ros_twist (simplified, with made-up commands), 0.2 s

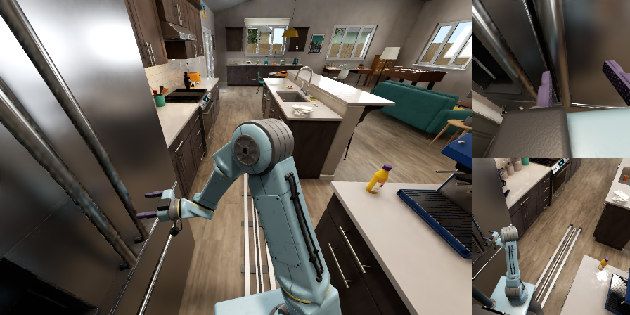R 381 411 198, 2 100 0, 100 -2 0, 72. Base. Head -10 35. Camera 27 169 633, 81 -14 -57, -17 -98 0

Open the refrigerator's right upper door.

twist: {linear: {x: -0.006, y: 0.111, z: 0.010}, angular: {x: 0.00, y: 0.00, z: 0.00}}
gripper: {position: 0.072}
cmd_vel: {linear: {x: 0.000, y: 0.000}, angular: {z: 0.00}}
head: {pan: 0.00, tilt: 0.00}
